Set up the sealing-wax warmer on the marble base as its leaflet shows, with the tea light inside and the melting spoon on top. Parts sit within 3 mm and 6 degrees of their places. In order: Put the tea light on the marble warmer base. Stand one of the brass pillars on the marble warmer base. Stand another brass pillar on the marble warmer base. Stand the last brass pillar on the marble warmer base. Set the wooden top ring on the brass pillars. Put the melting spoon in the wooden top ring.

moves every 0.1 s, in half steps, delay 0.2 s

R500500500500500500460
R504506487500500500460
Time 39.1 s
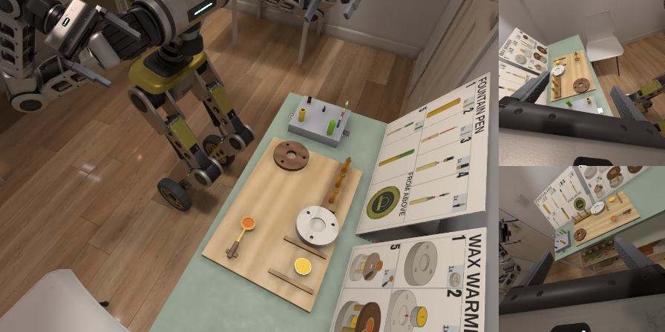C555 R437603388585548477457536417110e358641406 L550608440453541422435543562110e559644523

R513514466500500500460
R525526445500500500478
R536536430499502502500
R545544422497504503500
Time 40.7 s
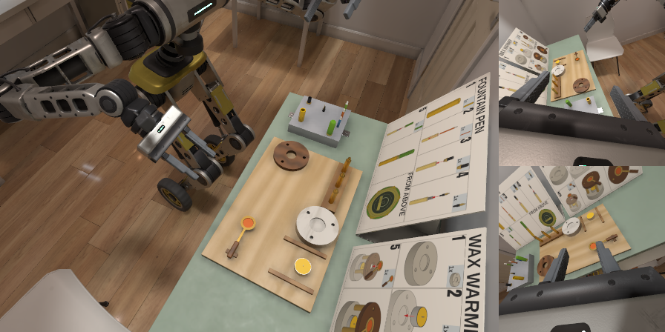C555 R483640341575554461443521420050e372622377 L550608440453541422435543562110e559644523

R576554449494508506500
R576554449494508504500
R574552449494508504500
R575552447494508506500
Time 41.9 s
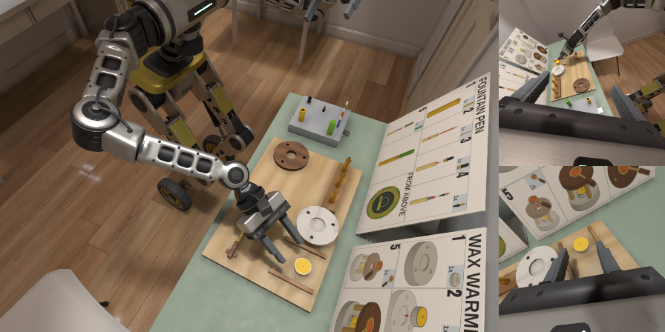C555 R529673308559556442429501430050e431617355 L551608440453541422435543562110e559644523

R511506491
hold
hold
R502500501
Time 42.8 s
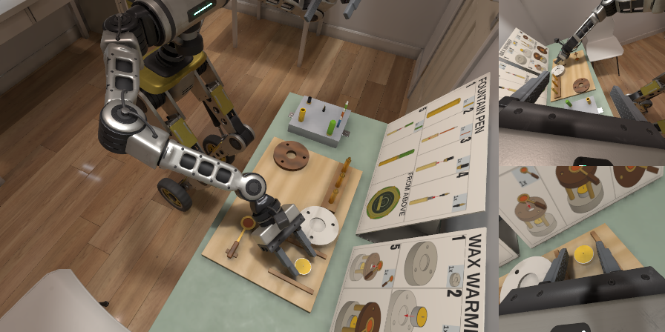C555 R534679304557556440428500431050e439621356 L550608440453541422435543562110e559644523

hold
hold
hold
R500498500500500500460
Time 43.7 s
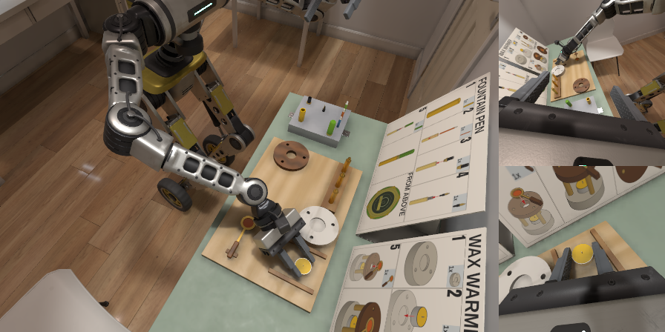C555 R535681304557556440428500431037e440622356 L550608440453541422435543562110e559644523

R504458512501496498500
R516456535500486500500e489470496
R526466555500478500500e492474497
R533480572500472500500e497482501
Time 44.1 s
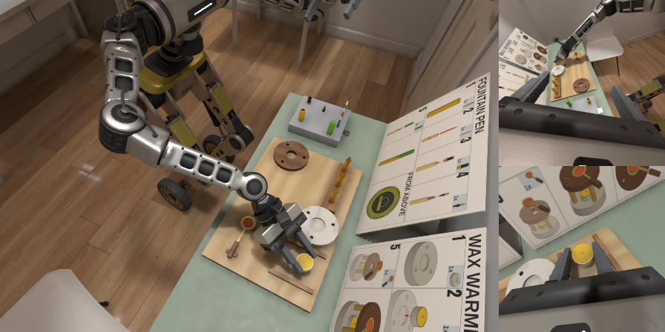C555 R536673307560556443431500428037e437617356 L550608440453541422435543562110e559644523

R537492580500468500500e502488501
R537496580499468502500e506488502
R529502566500474500500
R519516544500482500500
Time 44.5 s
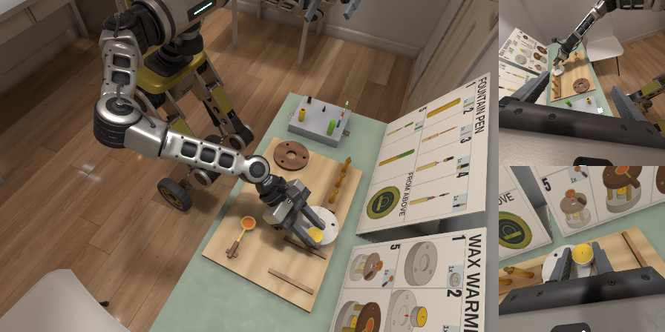C555 R544670323571556457449500414037e438614356 L550608440453541422435543562110e559644523

R510522522
hold
hold
hold
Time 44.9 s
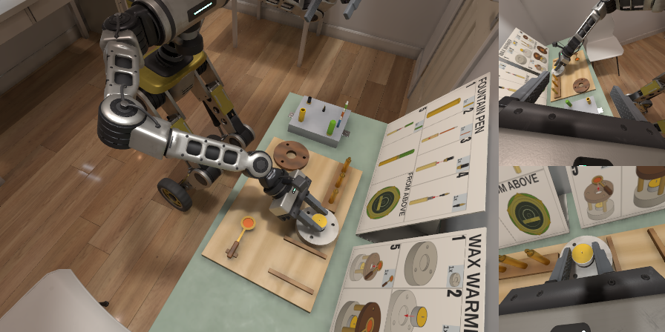C555 R546673329574556463456500410037e439616356 L550608440453541422435543562110e559644523

hold
R500504500
R500508500
R501510498
R501512498501500503500
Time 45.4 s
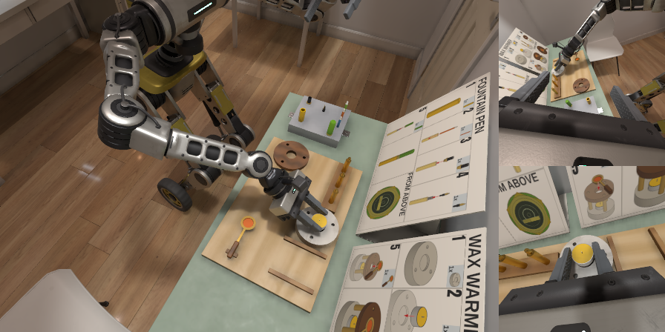C555 R546674330574556463455500410037e439616356 L550608440453541422435543562110e559644523

R500512500
R500508500500500500500
hold
hold
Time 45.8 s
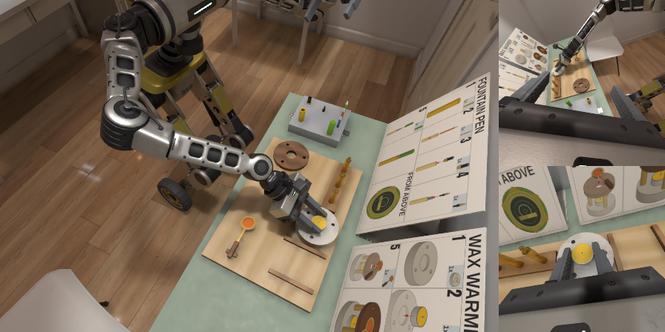C555 R546676329574557463456500410037e440617356 L550608440453541422435543562110e559644523

hold
hold
R498502499
R498504499
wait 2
R498504499499500502511
hold
R500502500
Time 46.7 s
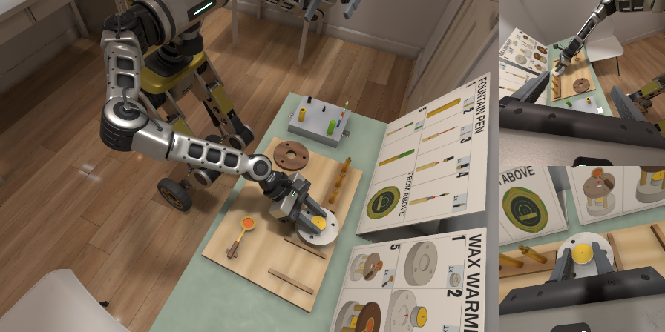C555 R546676329574556463456499410041e439618356 L550608441453541422435543562110e559644523

hold
R502490501
R500470500
R501444503501498498500e492462499
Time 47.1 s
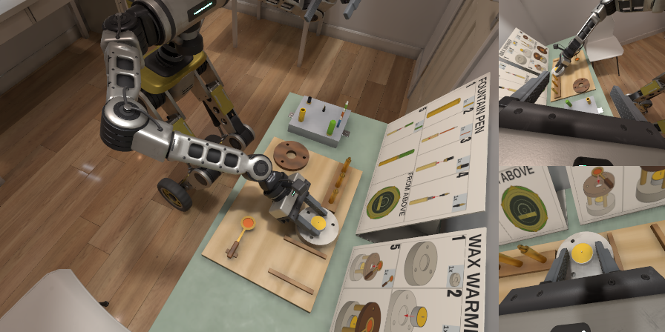C555 R546676329574557463456499410048e439617356 L550608440453541422435543562110e559644523

R504424512e491446501
R517428537500492500500
R529456571500482500500
R538482595500478500500
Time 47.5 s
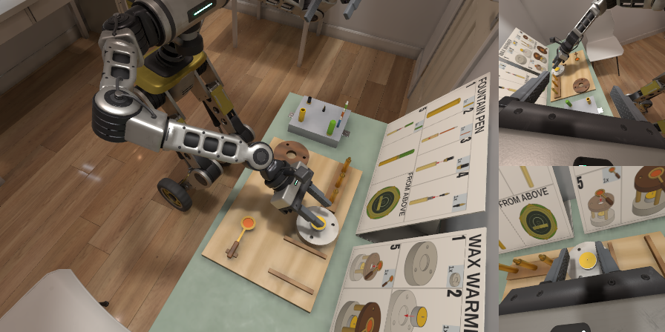C555 R548662333575556465458500409048e438608356 L550608440453541422435543562110e559644523

R540492602500476500500e531492508
R541494604500476500500e537494510
R540496602501476498500e534494511
R536508596501478498500
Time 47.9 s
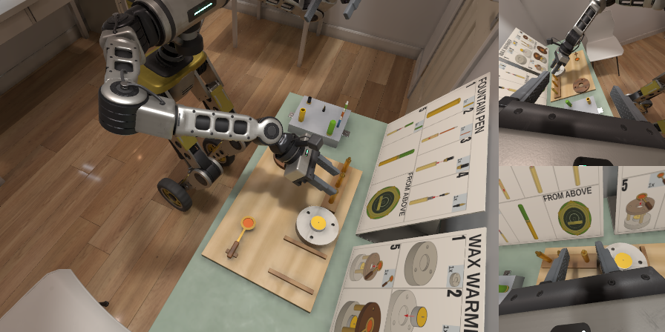C555 R556659354580556479474499403048e444606358 L550608440453541422435543562110e559644523

R531526584500480500500
R522538560502486501500
R511544529
R503536509501498498500
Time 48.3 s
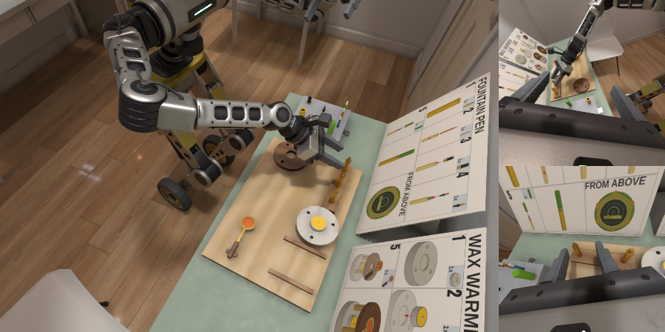C555 R563664372582556490488500401048e452610360 L550608440453541422435543562110e559644522

R499518502
hold
R500500500
hold
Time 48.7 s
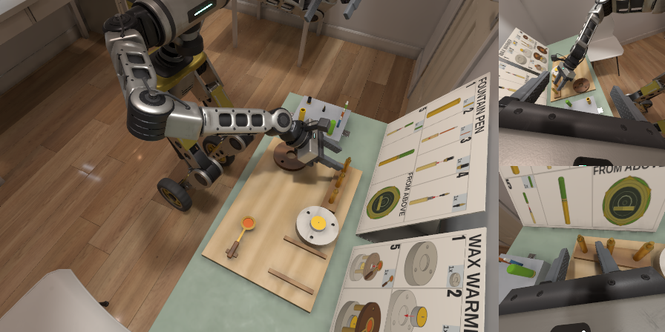C555 R564668373583555491489500401048e452614360 L550608440453541422435543562110e559644522

R507506498499500502486
R520512498e524500510
R528518497e527500513
R530522497
R527518496
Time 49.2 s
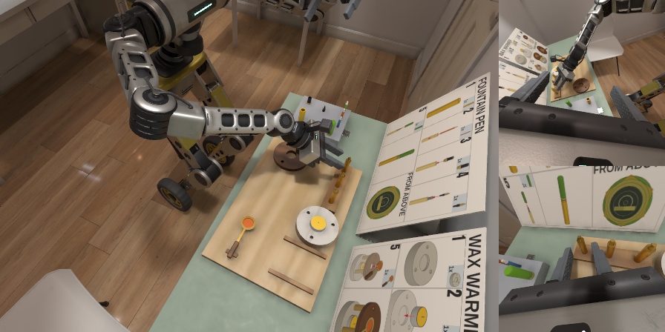C555 R566670373582556491489500401034e456614362 L550608440453541422435543562110e559644522

R522512499
R513508498
R506504500
hold
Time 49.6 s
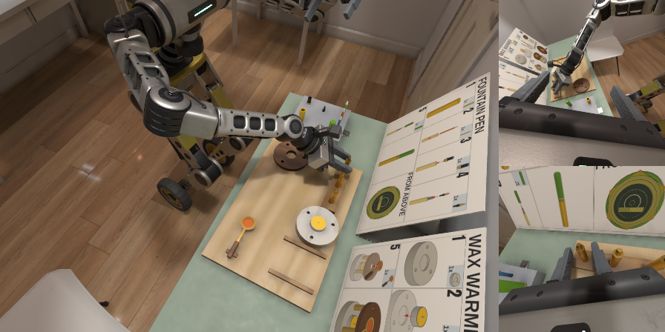C555 R572674372582556491489500401034e461616364 L550608440453541422435543562110e560644522

hold
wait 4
R500498500
hold
hold
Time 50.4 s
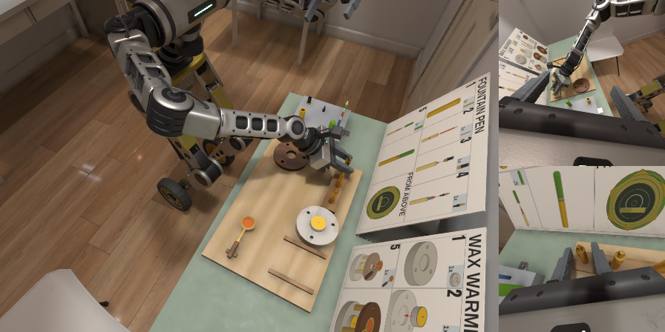C555 R572674372582556491489500401034e461616364 L550608440453541422435543562110e560644522

hold
R500500500500500500466
hold
hold
hold
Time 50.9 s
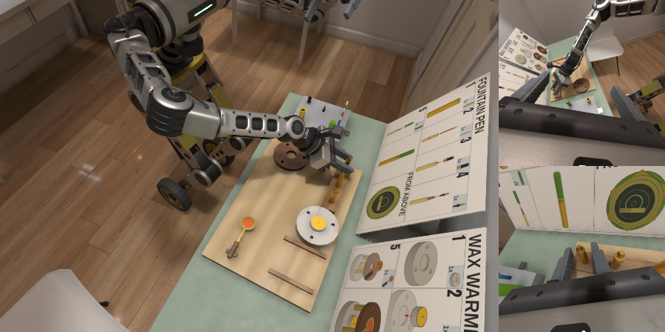C555 R572674372582556491489500401013e461616364 L550608440453541422435543562110e560644522

R500490500
R500472500
R500448500
R500430500e495440503
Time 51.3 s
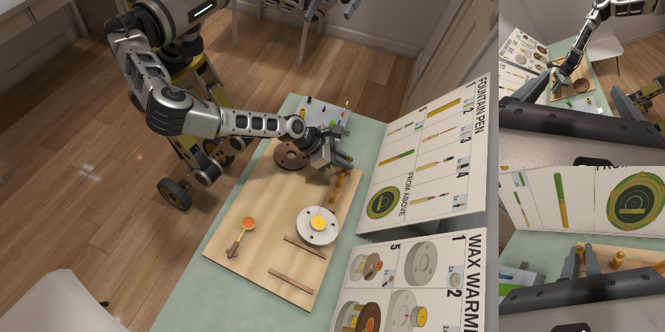C555 R572671372582556491489500401013e461614364 L550608440453541422435543562110e560644522

R496420486e491430503
R488418467e480424504
R478436438e466448495
R471464415e457486484
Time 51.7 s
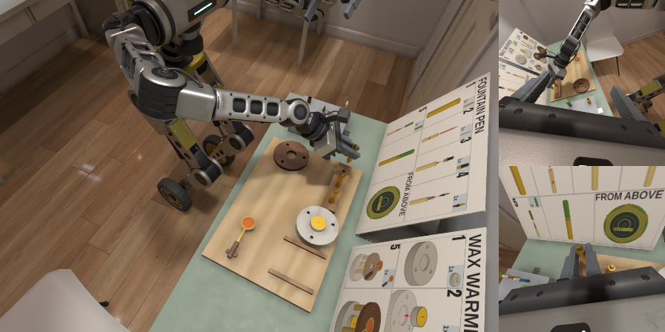C555 R571655369582556491489500401013e458600364 L550608441453541422435543562110e559644523

R466488398e455516477
R465494396
R466500400
R466514405
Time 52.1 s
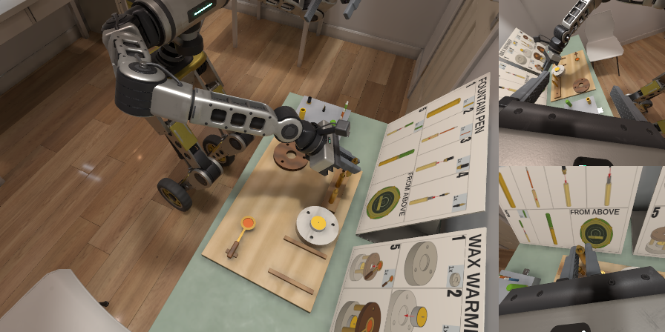C555 R564650349582556491489500401013e449602360 L550608440453541422435543562110e559644523

R472536419
R481558443
R489566469
R494560485
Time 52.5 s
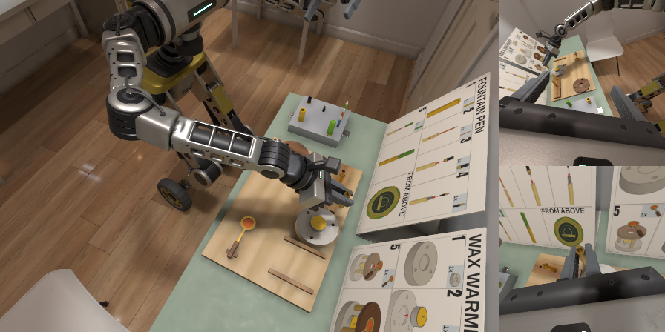C555 R558657332582556491489500401013e445614357 L550608440453541422435543562110e559644523

R499540496
R500518500
hold
hold
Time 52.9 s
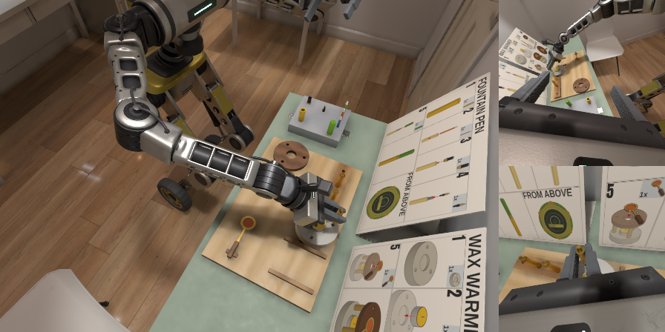C555 R557666330582556491489500401013e445620358 L550608440453541422435543562110e559644522

R500500500
R500504500
R500508500
R502510501
R502510501
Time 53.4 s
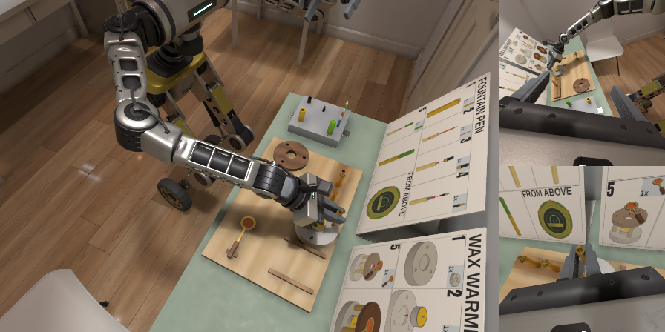C555 R557667330582556491489500401013e445620358 L550608440453541422435543562110e559644523

R500510500
R498510499
R500514500
R500510500
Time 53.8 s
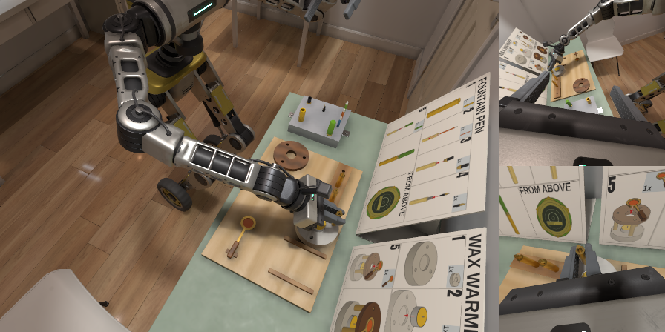C555 R557669330582556491489500401013e446622358 L550608440453541422435543562110e559644523

R500506500
hold
hold
hold
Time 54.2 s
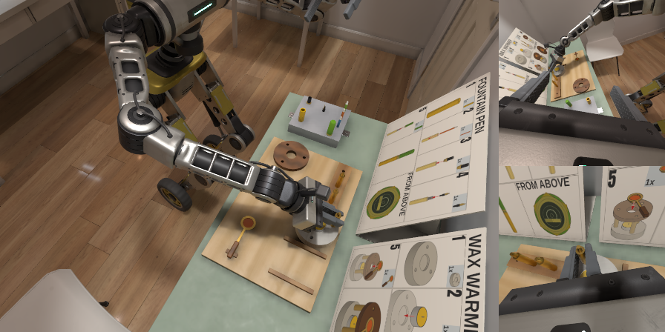C555 R557671330582556491489500401013e446623358 L550608440453541422435543562110e559644523

R500500500500500500521
hold
hold
hold
hold
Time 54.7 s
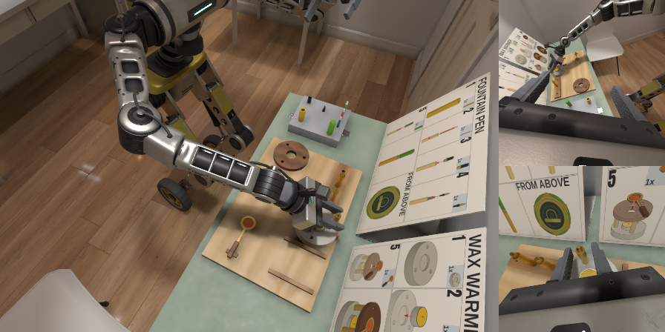C555 R557671330582556491489500401034e446623358 L550608440453541422435543562110e559644523

R500488500
R500470500
R499446504
R496428511500502500500
R495442522500506500500
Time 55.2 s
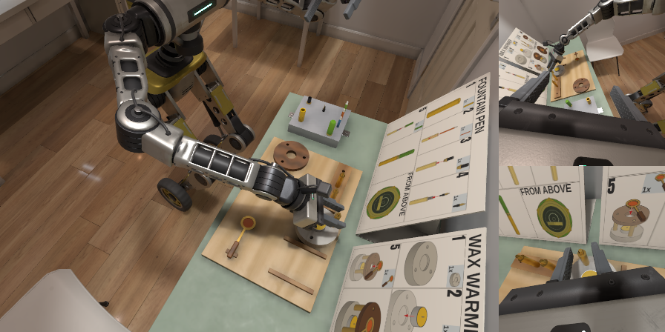C555 R557665330582556491489500401034e445619357 L550608440453541422435543562110e559644523

R492478531500510500500e491440501
R489504539500510500500e494444504
R486508542500510500500e496454505
R486514544502510501500e491480501
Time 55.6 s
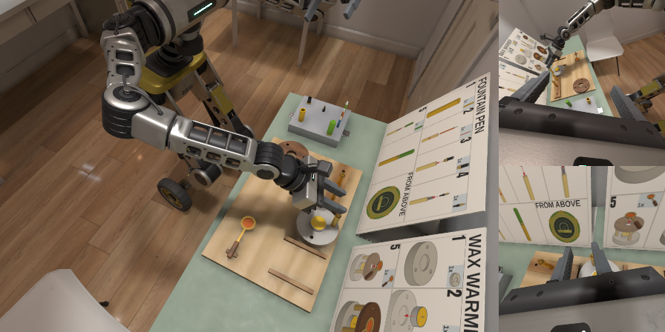C555 R555658336582556486483499401034e442606357 L550608440453541422435543562110e559644523

R487522546502510501500e485520493
R487528544502512501500e482544490
R487530538501512498500
R494534525
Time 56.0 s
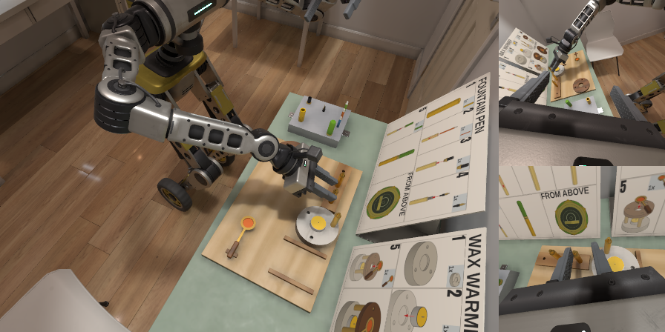C555 R552662346580556480476500403034e440608357 L550608440453541422435543562110e559644523

R497534509500504500500
R499520504
R499506502
hold
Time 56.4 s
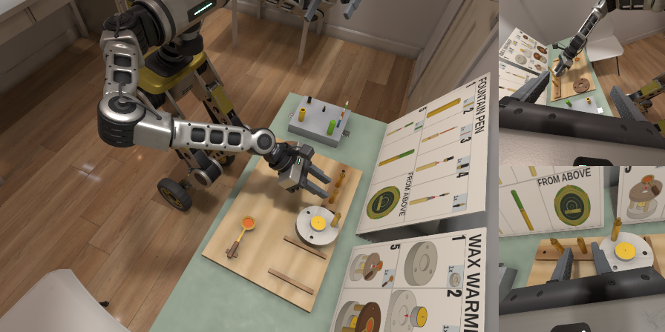C555 R551668349580556477472500404034e439615356 L550608440453541422435543562110e559644523

hold
R512508496
R525516494
R530522493
R528520492
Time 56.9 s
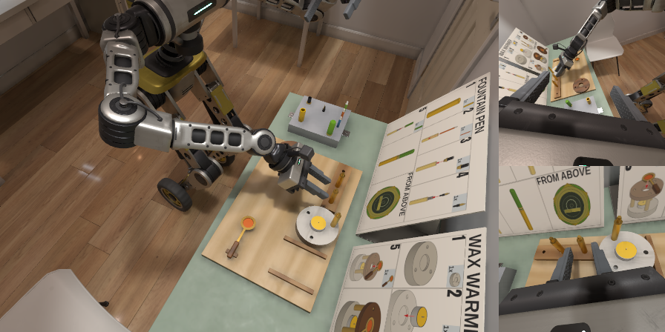C555 R553669349580556477472500404034e442616357 L550608440453541422435543562110e559644523

R523516493
R516512495
R509508497
hold
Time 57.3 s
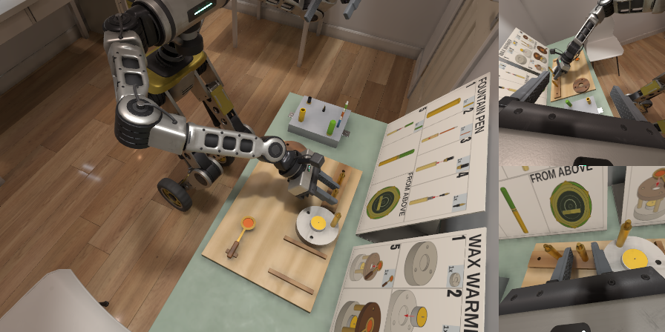C555 R559673347580556477472500404034e447618358 L550608440453541422435543562110e559644523

hold
hold
R498500499500500500466
hold
hold
